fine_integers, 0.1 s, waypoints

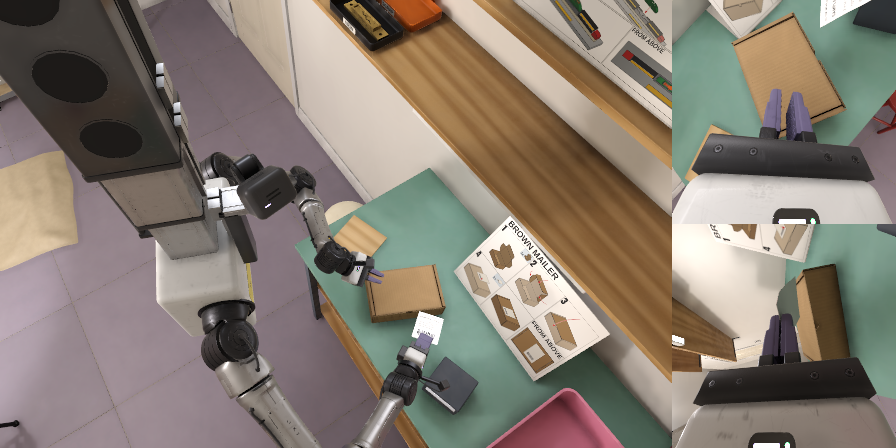R 542 -233 160, 63 72 -27, -11 -26 -96, 0. L 448 -16 159, 78 -29 -56, -51 -81 -29, 11. Base. Camera 243 -569 1594, 7 47 -88, 98 -18 -2
54210,-23273,16005,-17889,5835,-5611,36,44840,-1577,15878,25954,-9689,14793,1082,0,0,0

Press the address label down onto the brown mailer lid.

54340,-17032,17600,-18619,4189,-4419,0,49147,243,16675,27262,-6626,11830,682,16,24,-11
